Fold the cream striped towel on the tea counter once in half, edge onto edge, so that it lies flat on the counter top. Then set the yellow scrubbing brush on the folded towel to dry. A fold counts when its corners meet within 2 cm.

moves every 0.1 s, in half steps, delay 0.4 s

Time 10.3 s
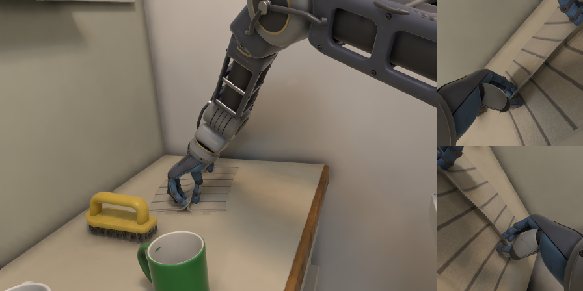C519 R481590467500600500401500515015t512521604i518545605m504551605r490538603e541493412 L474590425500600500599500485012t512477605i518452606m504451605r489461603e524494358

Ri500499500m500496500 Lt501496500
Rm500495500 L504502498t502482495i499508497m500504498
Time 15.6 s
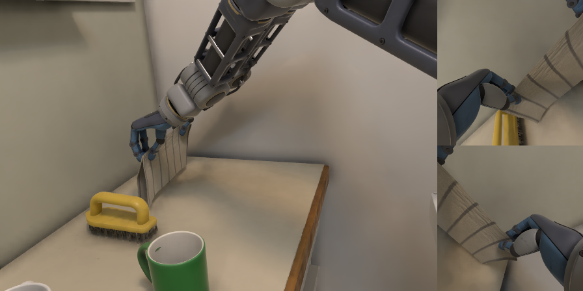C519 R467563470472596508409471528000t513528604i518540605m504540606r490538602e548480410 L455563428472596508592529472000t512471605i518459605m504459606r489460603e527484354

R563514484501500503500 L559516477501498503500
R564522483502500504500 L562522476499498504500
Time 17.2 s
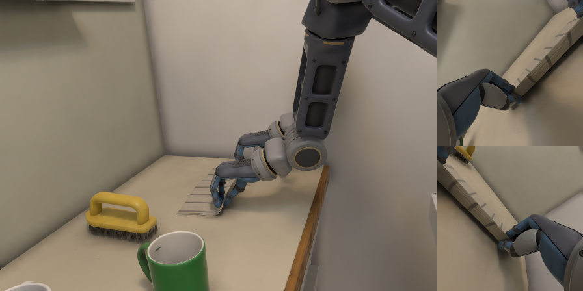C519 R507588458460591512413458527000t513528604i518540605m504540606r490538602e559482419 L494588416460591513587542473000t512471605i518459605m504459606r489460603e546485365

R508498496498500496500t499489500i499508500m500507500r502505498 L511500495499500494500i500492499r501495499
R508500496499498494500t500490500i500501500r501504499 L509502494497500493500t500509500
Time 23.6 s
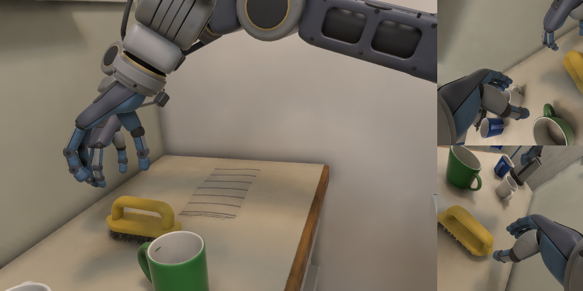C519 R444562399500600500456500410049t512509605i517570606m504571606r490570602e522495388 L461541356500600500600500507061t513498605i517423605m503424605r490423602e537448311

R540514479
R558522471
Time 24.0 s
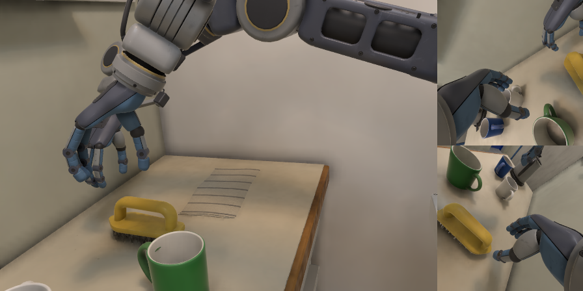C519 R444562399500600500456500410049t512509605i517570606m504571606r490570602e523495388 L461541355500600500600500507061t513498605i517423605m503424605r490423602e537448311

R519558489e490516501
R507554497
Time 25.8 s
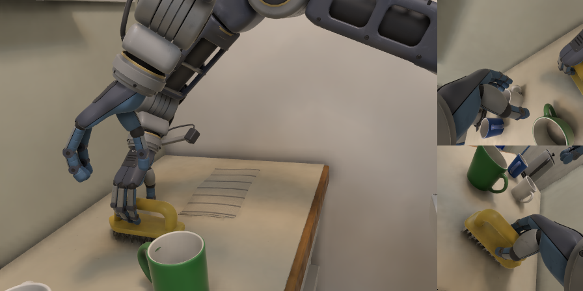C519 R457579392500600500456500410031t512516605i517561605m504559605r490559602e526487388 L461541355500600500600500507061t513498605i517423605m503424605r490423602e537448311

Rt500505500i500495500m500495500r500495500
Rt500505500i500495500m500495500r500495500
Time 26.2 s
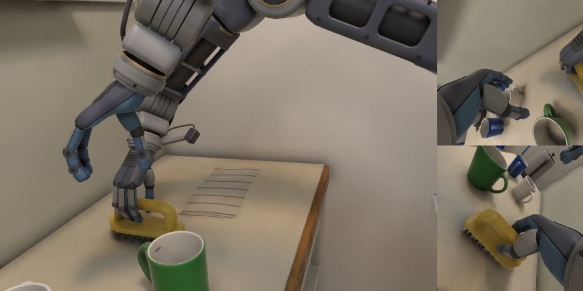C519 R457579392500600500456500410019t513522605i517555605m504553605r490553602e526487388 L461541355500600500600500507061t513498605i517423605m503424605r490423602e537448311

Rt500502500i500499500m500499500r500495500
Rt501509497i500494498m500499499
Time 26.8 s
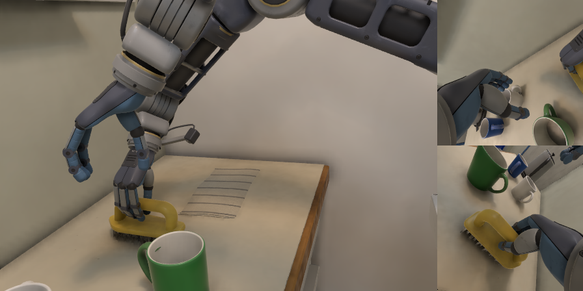C519 R457579392500600500456500410006t512528605i517549606m504544606r490545602e526487388 L461541355500600500600500507061t513498605i517423605m503424605r490423602e537448311

Rt500512496
Rt500513495
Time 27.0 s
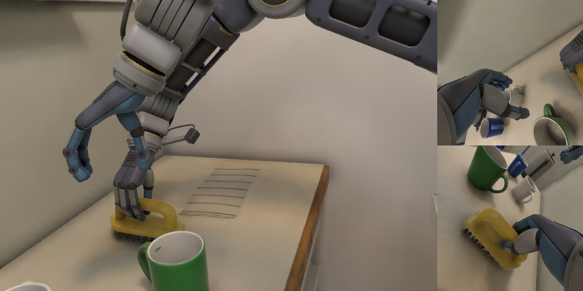C519 R457579392500600500456500410002t513531604i518548605m504544605r489544603e526487388 L461541355500600500600500507061t513498605i517423605m503424605r490423602e537448311

hold
R501492498
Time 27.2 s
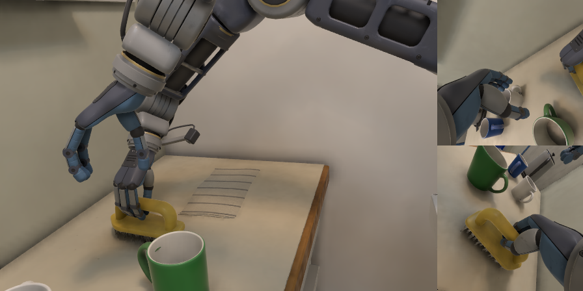C519 R457579392500600500456500410000t514535602i517547604m504542603r490543602e526487388 L461541355500600500600500507061t513498605i517423605m503424605r490423602e537448311

R501474498
R501452498
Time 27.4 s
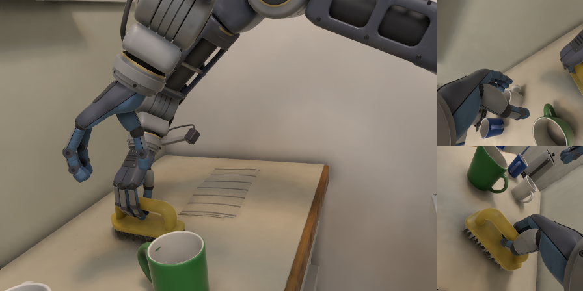C519 R457579392500600500456500410000t514534602i517547604m504541602r490543602e526487388 L461541355500600500600500507061t513498605i517423605m503424605r490423602e537448311

R503434499
R503428499
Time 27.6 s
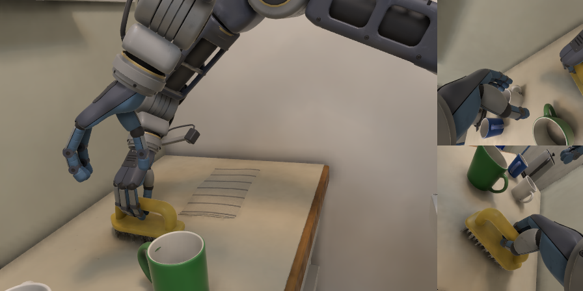C519 R457579392500600500456500410000t513534603i517547604m504541602r490543602e526487388 L461541355500600500600500507061t513498605i517423605m503424605r490423602e537448311

R503438499
R501456498
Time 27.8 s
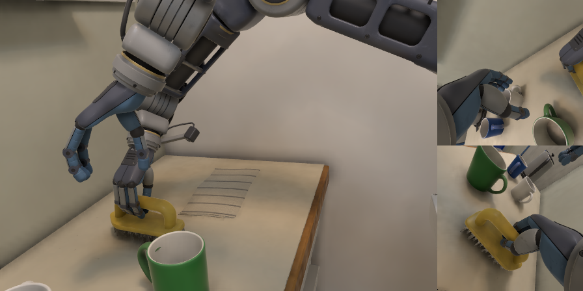C519 R457578392500600500456500410000t513534603i517547604m504541602r490543602e526486387 L461541356500600500600500507061t513498605i517423605m503424605r490423602e537448311

R501476498
hold
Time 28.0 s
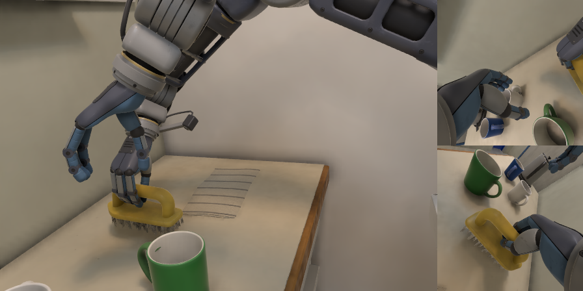C519 R456573392500600500456500410000t513534603i517547604m504541602r490543602e528483386 L461541355500600500600500507061t513498605i517423605m503424605r490423602e537448311

hold
hold
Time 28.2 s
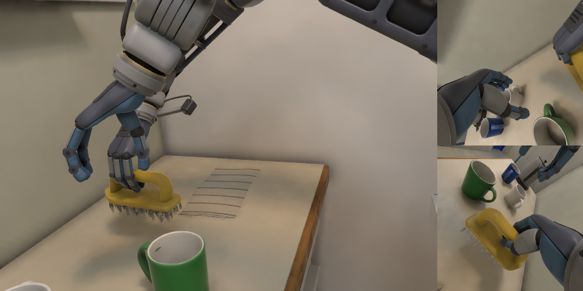C519 R457564392500600500456500410000t513534603i517547604m504541602r490543602e530479385 L461541355500600500600500507061t513498605i517423605m503424605r490423602e537448311

hold
R509498508500508500500
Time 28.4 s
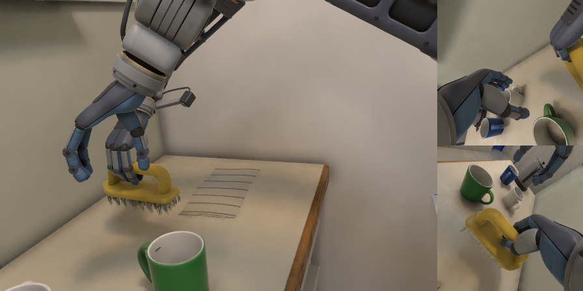C519 R457561392500600500456500410000t513534603i517547604m504541602r490543602e530478385 L461541355500600500600500507061t513498605i517423605m503424605r490423602e537448311

R518498519500516500500t500513495
R527496528500524500500
R531498533500530500500
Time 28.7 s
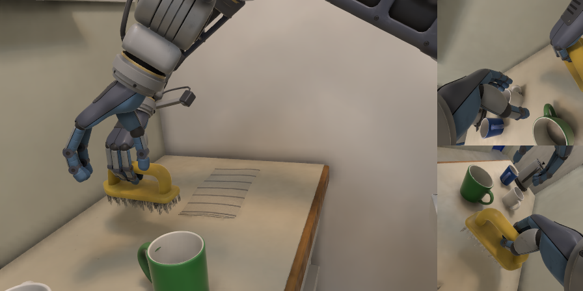C519 R457561392500600500456500410000t513534603i517547604m504541602r490543602e530478385 L461541355500600500600500507061t513498605i517423605m503424605r490423602e537448311

R533500537500534500500e523472501
R535500538500534500500
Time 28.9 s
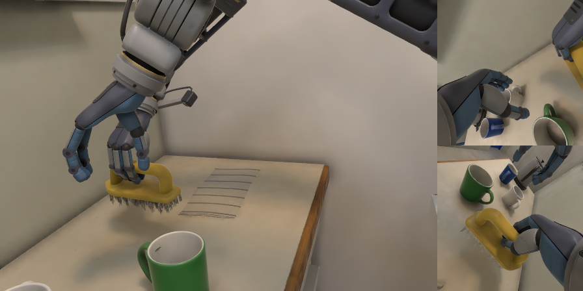C519 R457561393500600500454500411000t513534603i517547604m504541602r490543602e531478385 L461541356500600500600500507061t513498605i517423605m503424605r490423602e537448311

R535498538500536500500
R535498538500536500500
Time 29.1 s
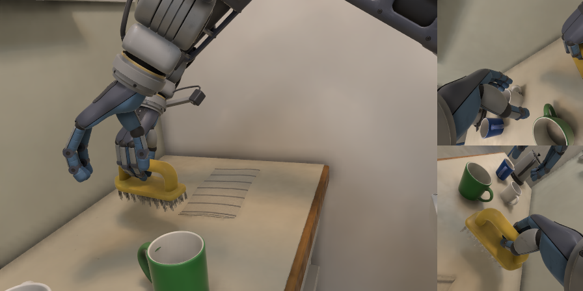C519 R461561397500600500444500417000t513534603i517547604m504541602r490543602e533475386 L461541355500600500600500507061t513498605i517423605m503424605r490423602e537448311

R535500538500534500500
R535500538502534501500
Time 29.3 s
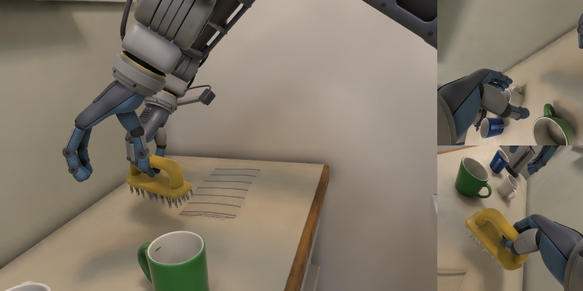C519 R464562401500600499434500425000t513534603i517547604m504541602r490543602e536472386 L461541355500600500600500507061t513498605i517423605m503424605r490423602e537448311

R535500538502536501500t499512496r500496498
R535498538500536500500
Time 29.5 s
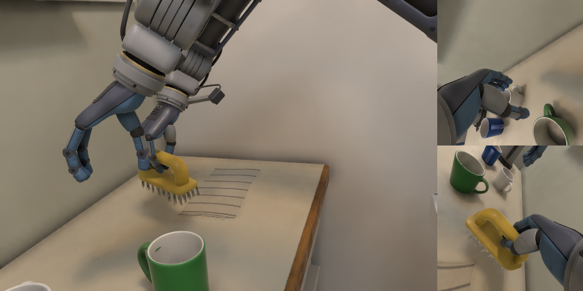C519 R467562404500600499427500432000t513534603i517547604m504541602r490543602e539469387 L461541355500600500600500507061t513498605i517423605m503424605r490423602e537447311

R533498537500534500500
R534500535500534500500
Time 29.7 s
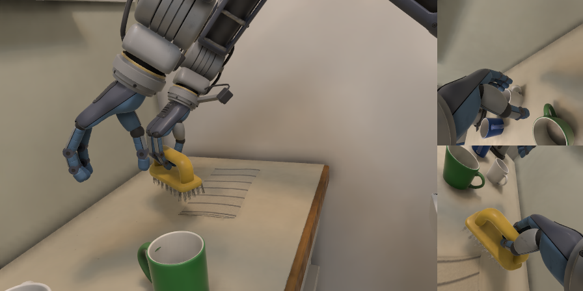C519 R470562408500600499418500442000t513534603i517547604m504541602r490543602e542467388 L461541355500600500600500507061t513498605i517423605m503424605r490423602e537447311

R536500536500534500500
R535498538500534500500t500514495
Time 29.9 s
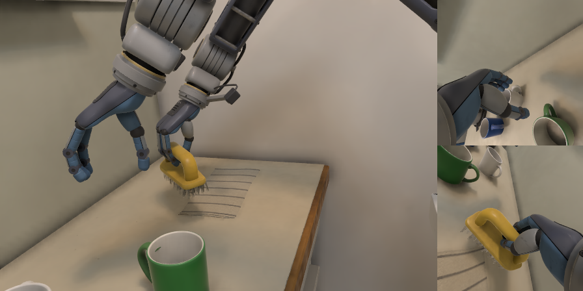C519 R475562414499600500410499457000t513534603i517547604m504541602r490542601e545464388 L461541356500600500600500507061t513498605i517423605m503424605r490423602e537447311

R535498538501536498500
R533498537501536498500
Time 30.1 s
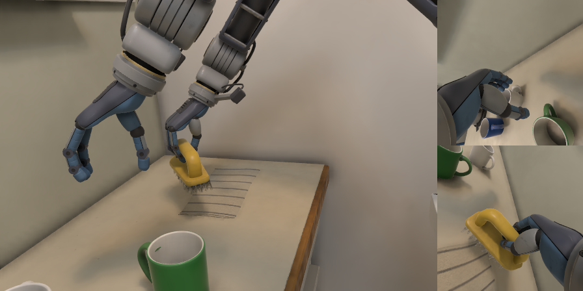C519 R478562418499600500405499469000t512533603i517546604m504541602r489542601e548463388 L461541356500600500600500507061t513498605i517423605m503424605r490423602e537447311

R535500538500534500500
R535500538500534500500e510494499
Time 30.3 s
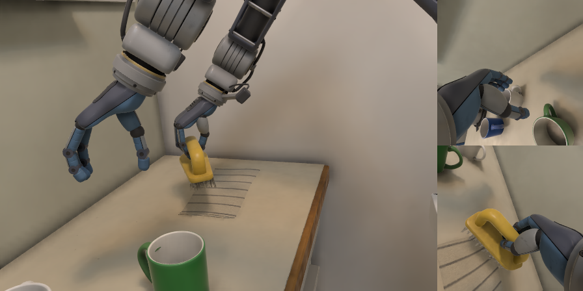C519 R482563422499600500402499481000t512533603i517546604m504541602r489542601e550461389 L461541356500600500600500507061t513498605i517423605m503424605r490423602e537447311

R533498534500532500500e508494498
R527498528500528500500e507496500
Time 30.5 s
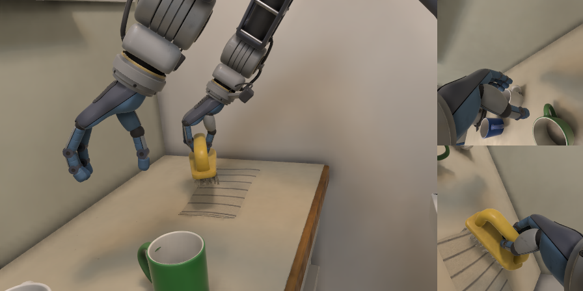C519 R486563426500600500400500495000t512533603i517546604m504541602r489542601e552460389 L461541356500600500600500507061t513498605i517423605m503424605r490423602e537447311

R523500523502522501500e506498502
R516500516500516500500e503498502
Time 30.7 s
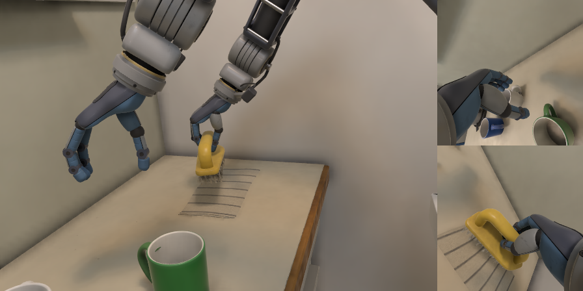C519 R489563430500600500400500508000t512533603i517546604m504541602r489542601e554459389 L461541356500600500600500507061t513498605i517423605m503424605r490423602e537447311

R509498508500508500500e502500501
hold
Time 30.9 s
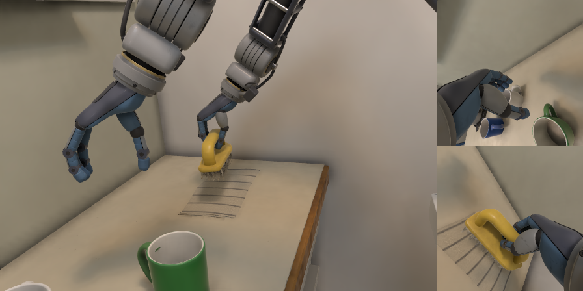C519 R492563433500600500401500517000t512533603i517546604m504541602r489542601e555458389 L461541356500600500600500507061t513498605i517423605m503424605r490423602e537448311

hold
hold
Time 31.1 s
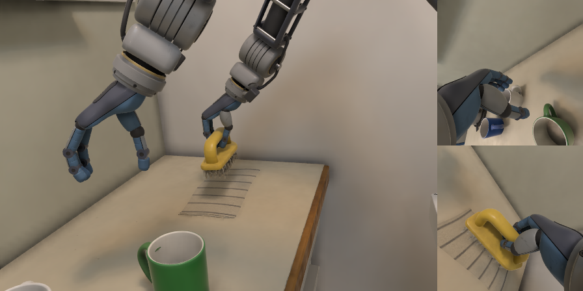C519 R495564436500600500404500527000t512533603i517546604m504541602r489542601e556458389 L461541356500600500600500507061t513498605i517423605m503424605r490423602e537448311

R501516498
R501534498
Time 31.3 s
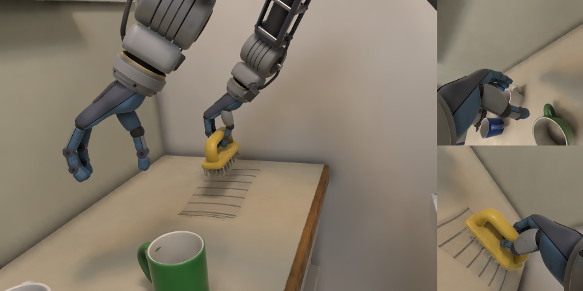C519 R495564437500600500404500529000t512533603i517546604m504541602r489542601e556457389 L461541356500600500600500507061t513498605i517423605m503424605r490423602e537447311

R501544498
R501542498
R503536499
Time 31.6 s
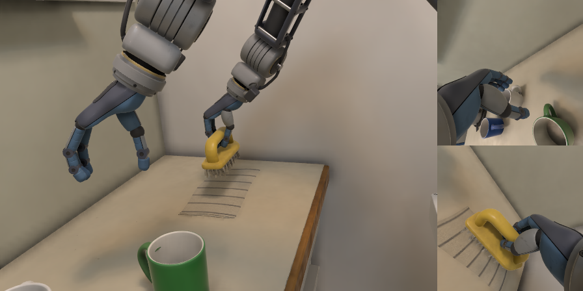C519 R495564437500600500404500529000t512533603i517546604m504541602r489542601e556457389 L461541356500600500600500507061t513498605i517423605m503424605r490423602e537448311

R501528498
R501524498
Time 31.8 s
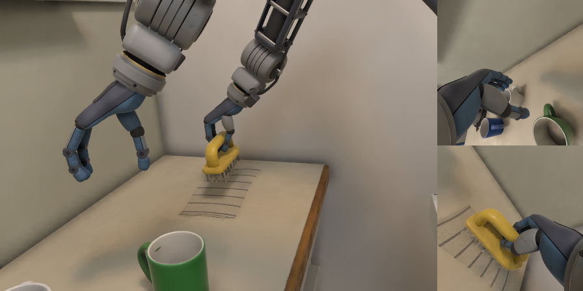C519 R495567437500600500404500529000t512533603i517546604m504541602r489542601e555459392 L461541356500600500600500507061t513498605i517423605m503424605r490423602e537448311

R501522498t500510496i500492497r501498499
Rt500504499i500497499r500499500
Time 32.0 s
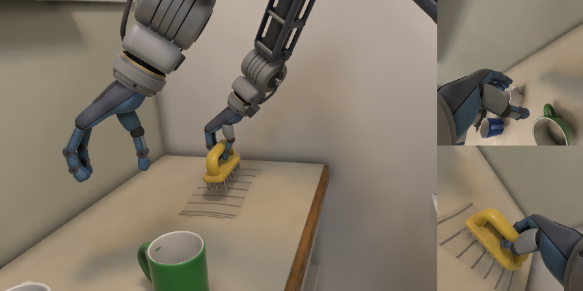C519 R495572437500600500404500529000t512533603i517546604m504541602r489542601e553462394 L461541356500600500600500507061t513498605i517423605m503424605r490423602e537448311

Rt500499500i500501500m500501500r500501500
Rt500497500i500504500m500504500r500503500
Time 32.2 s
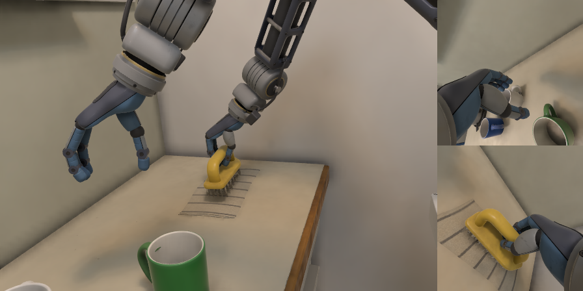C519 R495576437500600500404500529000t512533603i517546604m504541602r489542601e552464395 L461541356500600500600500507061t513498605i517423605m503424605r490423602e537448311

R504500498t500496500i500505500m500506500r500504500
Rt500482501i500518501m500518502r499520501
